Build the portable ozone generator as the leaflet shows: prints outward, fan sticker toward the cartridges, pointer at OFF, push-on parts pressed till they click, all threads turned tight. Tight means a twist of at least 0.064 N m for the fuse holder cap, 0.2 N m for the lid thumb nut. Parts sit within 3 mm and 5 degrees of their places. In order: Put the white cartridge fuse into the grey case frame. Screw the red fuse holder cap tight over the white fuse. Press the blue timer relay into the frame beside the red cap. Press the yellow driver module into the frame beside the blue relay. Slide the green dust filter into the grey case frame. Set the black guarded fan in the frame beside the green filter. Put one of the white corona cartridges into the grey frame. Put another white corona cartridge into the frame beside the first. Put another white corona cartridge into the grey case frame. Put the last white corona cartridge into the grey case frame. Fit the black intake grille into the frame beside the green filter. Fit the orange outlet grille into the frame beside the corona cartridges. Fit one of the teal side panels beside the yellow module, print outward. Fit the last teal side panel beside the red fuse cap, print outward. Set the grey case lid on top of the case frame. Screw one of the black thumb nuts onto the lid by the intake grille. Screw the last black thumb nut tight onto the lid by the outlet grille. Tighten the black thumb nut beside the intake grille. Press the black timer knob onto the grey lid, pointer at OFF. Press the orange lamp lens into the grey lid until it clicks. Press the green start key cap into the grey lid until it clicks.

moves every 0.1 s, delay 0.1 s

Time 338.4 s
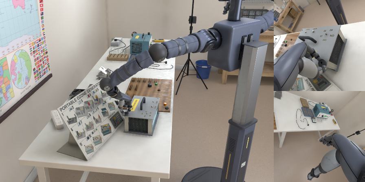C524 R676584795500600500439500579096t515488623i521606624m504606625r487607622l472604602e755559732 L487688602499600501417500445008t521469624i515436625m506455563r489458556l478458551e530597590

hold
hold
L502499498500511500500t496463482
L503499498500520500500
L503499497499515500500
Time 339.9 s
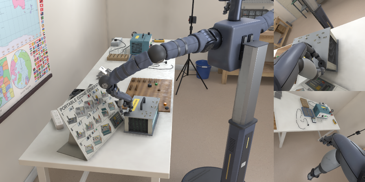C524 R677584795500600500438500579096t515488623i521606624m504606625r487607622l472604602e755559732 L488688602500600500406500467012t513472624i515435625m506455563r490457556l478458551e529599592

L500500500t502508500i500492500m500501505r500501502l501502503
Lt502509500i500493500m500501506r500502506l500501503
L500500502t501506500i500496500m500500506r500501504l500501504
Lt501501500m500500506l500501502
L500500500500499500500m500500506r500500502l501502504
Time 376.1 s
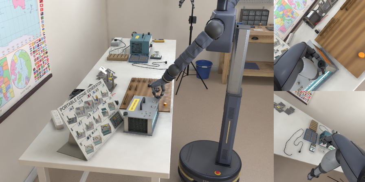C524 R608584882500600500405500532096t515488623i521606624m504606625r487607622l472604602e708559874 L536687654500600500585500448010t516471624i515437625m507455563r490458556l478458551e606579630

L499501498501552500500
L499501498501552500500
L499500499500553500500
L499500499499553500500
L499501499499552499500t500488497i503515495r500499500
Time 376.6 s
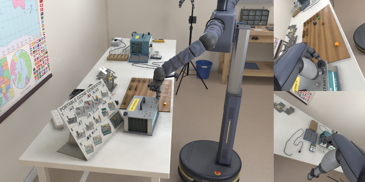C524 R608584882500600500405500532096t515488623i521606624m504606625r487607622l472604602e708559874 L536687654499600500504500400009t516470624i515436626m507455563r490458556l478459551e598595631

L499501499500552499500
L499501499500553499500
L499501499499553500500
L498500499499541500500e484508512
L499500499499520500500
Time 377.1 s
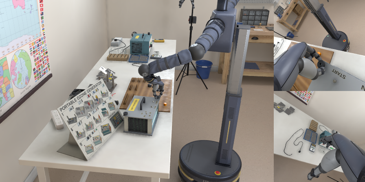C524 R608584882500600500405500532096t515488623i521606624m504606625r487607622l472604602e708559874 L536687653500600501419500442009t514470624i516437625m507455563r490457556l478459551e586612638

L499500500
L499501500500500500500
Lt503488497
hold
Lt502494499i501507498
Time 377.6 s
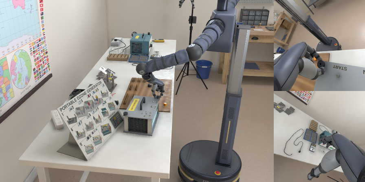C524 R608584882500600500405500532096t515488623i521606624m504606625r487607622l472604602e708559874 L536687653500600500409500458009t514470624i516436625m507455563r490457556l478459551e583612640

L499500500500501500500t499500500i500500501
L499500500500495500500t500501500i500498500
L499501500500484500500t500503500i500498500
L500501499500471501500t500504500i500497499
L500500500500459501500t500505500i500495500m500501503r500501502l500501501
L500499501500451500500t501504500i500495499m500500506r500500504l501502505
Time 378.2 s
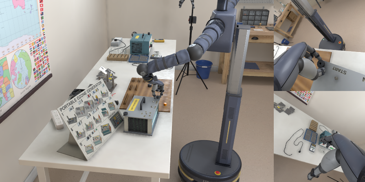C524 R608584882500600500405500532096t515488623i521606624m504606625r487607622l472604602e708559874 L536687653500600500421500439014t514473624i516433626m507455563r490457556l478459551e585611638

L500499501501448500500i499497500m500502507r500501504l500501504
L500499500501448501500m499500506r500502506l500501503
L500499500500448501500m499500505r500502505l500501504
L500499501500448501500r500501504l501501504
L500500501501448501500t500501500l501500504
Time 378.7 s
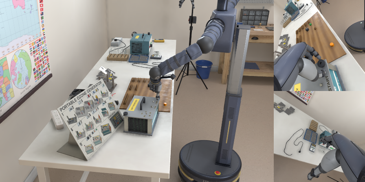C524 R608584882500600500405500532096t515488623i521606624m504606625r487607622l472604602e708559874 L535687653500600499501499400020t515477624i515428625m506457571r490459563l478461556e597597631

L501500500501447501500m500500502r500500502
L501500499500447500500
L501500499500448500500
L500500500500448501500
L500499501500448501500
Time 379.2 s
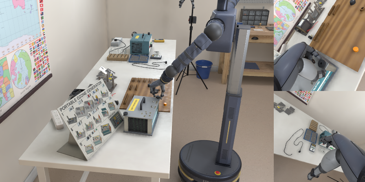C524 R608584882500600500405500532096t515488623i521606624m504606625r487607622l472604602e708559874 L536687653501600500583500444020t515478624i515428626m506457574r490459566l479461560e605579630

L499499501500448501500e488490506
L499500501500449500500
L500501500500449500500
L502501500500454499500
L502500501500464499500
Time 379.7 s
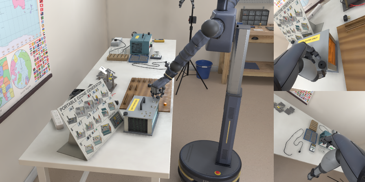C524 R608584882500600500405500532096t515488623i521606624m504606625r487607622l472604602e708559874 L535687653499600501593500536020t515478624i515428626m506457574r490459566l479461560e601577632

L501500501499478500500
L500500501499491500500
hold
L499500501
L499500501500500500500
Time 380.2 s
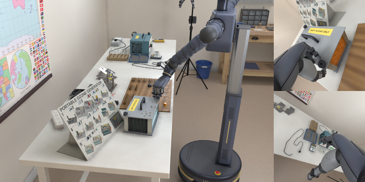C524 R608584882500600500405500532096t515488623i521606624m504606625r487607622l472604602e708559874 L536687653500600500574500567020t515478624i515428626m506457574r490459566l479461560e599584631

hold
L500500500t500496500i500505500
hold
Lt500496500i500506500
L501500500t500496500i500506500
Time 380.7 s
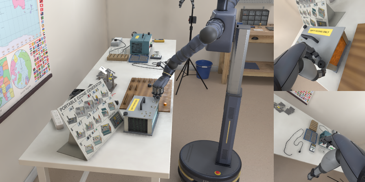C524 R608584882500600500405500532096t515488623i521606624m504606625r487607622l472604602e708559874 L536687653500600500574500567015t515475624i515432626m506457574r490459566l479461560e599585631

Li500506500
L500500499t500497500i500506500
Lt500499500i500504499
Lt501493498i501509497m500500498r500500498l500500499
Lt501487496i502513495m500500497r500500497l500500497
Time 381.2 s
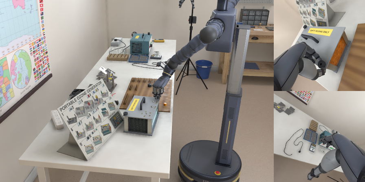C524 R608584882500600500405500532096t515488623i521606624m504606625r487607622l472604602e708559874 L536687653500600500574500567012t515473624i515436626m506457574r490459566l479461560e599584631

Lt501486496i502514495
L501500500500506500500t501485496m500500497r500500497l501500497
L500500500500516500500i502514496m500500497r500500497l501499498
L500499500500530500500m500500497l501499498
L499499500500543500500m500500497r500500497l500500498
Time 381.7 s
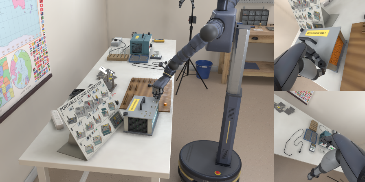C524 R608584882500600500405500532096t515488623i521606624m504606625r487607622l472604602e708559874 L535687653500600500584500554010t515472624i515438625m506456570r490459561l479460556e600582631

L499500501501550500500t500487497i502512496m500500497l500500498
L499499501501552500500t500486496i502513495m500500497r500500497l500500498
L500500500500552500500m500500497l500499498
L501500500500552500500i502513496m500500497r499499498l500499498
L501500500500552500500m500500497
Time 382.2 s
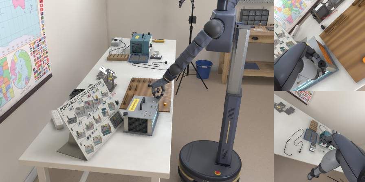C524 R608584882500600500405500532096t515488623i521606624m504606625r487607622l472604602e708559874 L535687653500600500594500465010t516471624i515437625m506456565r491460558l479460552e604576631

L501500500501552500500
L500500500501552500500t499488497i502515496m500499499r500499499l500499499
L500500500500552500500i503516495
L500500499500552499500
L500500499500552499500
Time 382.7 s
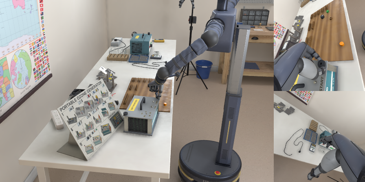C524 R608584882500600500405500532096t515488623i521606624m504606625r487607622l472604602e708559874 L536687653499600500524500403009t516470624i515436626m506455563r490458556l478458551e601589630

L500500499500552499500
L500501499500552500500
L500501499500552500500
L500500499499552499500e475521517
L500500499499552499500
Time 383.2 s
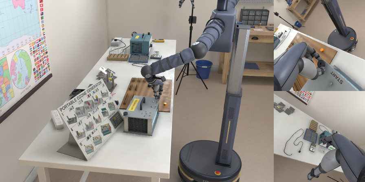C524 R608584882500600500405500532096t515488623i521606624m504606625r487607622l472604602e708559874 L536687653499600501433500425009t514470624i516436626m506455563r490458556l478458551e589608636

L499500499499553500500
L500500499499552500500
L499500500499552500500
L499501500500552500500
L499500500500552500500t503488497r500499499
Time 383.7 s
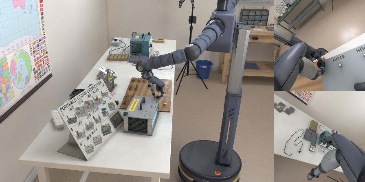C524 R608584882500600500405500532096t515488623i521606624m504606625r487607622l472604602e708559874 L536687653500600500401500513010t514470624i516436626m506455563r490458556l478458551e581613641

L500500500500552500500
L500501500499552500500
L499500499499552500500
L499500499500552500500
L499501499500552500500
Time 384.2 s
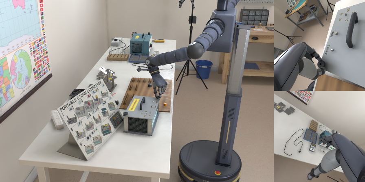C524 R608584882500600500405500532096t515488623i521606624m504606625r487607622l472604602e708559874 L536687653500600500455500589010t515471624i516437625m506455563r490457555l478458551e585609638

L499501499500552500500
L499500500500546500500
L500500500500537500500t501488497i501513496
L499500500501530500500t500490497i501511497
L499500500501527500500t500494498i501507498
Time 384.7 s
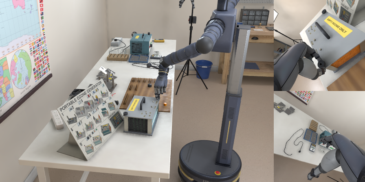C524 R608584882500600500405500532096t515488623i521606624m504606625r487607622l472604602e708559874 L536687653500600500536500593010t516471624i515437625m506455563r490457555l478458551e596599632

L500500500500520501500t500495499i501506499m500500501r500500501l500500501
L500500501500510501500r500500502
Lm500500502l501501501
L500500500i501507498l501501501
hold
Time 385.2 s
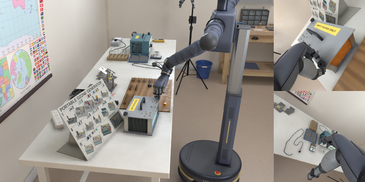C524 R608584882500600500405500532096t515488623i521606624m504606625r487607622l472604602e708559874 L536687653500600500557500582011t516472624i515436626m506455564r490457557l478459552e600594630

Lt500497499i501504499
L500500500500501500500t500499500i500499500m500500499l500499500
L500500500500496500500t500501500i500498500
L500500499500484500500t500503500i499497500
L500501499500470500500t500504500i500496500
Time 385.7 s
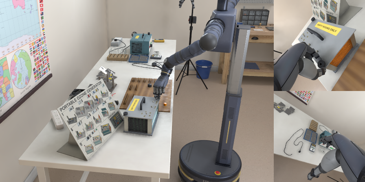C524 R608584882500600500405500532096t515488623i521606624m504606625r487607622l472604602e708559874 L536687653500600500553500585013t516473624i515435626m507455564r490457558l478458552e600594630

L499501499500457500500t500506500i500493500m500500502r500501502l500501501
L499500500500449500500i500495500m500501505r500500503l500502503
R499500500 L499500501500447499500t500502500m500500506r500502506l500501502e473521515
L500500501500446499500m500500506l501502503
L500499500500446500500m500500506r500501504l501501503
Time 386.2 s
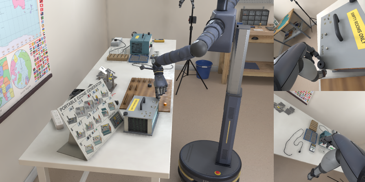C524 R608584882500600500405500532096t515488623i521606624m504606625r487607622l472604602e708559874 L536688653500600500472499596022t516479624i515428626m507456569r490459562l478460555e589605635

L501500500500446499500m500500502
L500500500500447499500m500500502r500500502l500501502
L499500500500447500500m500500502l500500502
L500500499500447500500m500500502
L500500499500447500500
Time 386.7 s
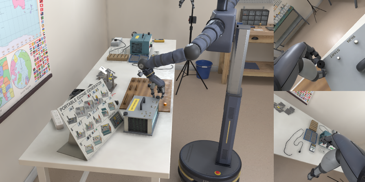C524 R608584882500600500405500532096t515488623i521606624m504606625r487607622l472604602e708559874 L536688653500600500404500527021t516478624i515428626m507456574r490460566l479461558e581612641

L501500500500447500500l500500501
L501499500500447500500
L501499499500447500500
L500500499500447501500
L500500499500447501500
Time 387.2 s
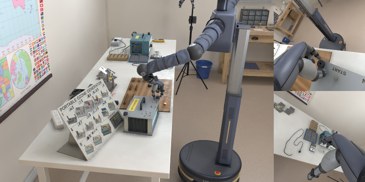C524 R608584882500600500405500532096t515488623i521606624m504606625r487607622l472604602e708559874 L536688653501600500424500434021t516478624i515428626m507456574r490460566l478461559e584611639

L501499500501447501500
L501499500501447501500
L501500500500447501500
R501500501 L500500501500447501500t499499500
L501499501500447501500
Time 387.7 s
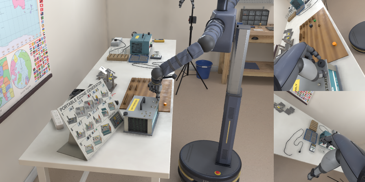C524 R608584882500600500405500532096t515488623i521606624m504606625r487607622l472604602e708559874 L535688653500600500514500401021t516478624i515428626m507456574r490460566l478461559e597597631

R500500500 L502500500500447500500
L502500499500447500500
L502501500500447501500
L502500500499447501500
L501500501499447500500e490482507
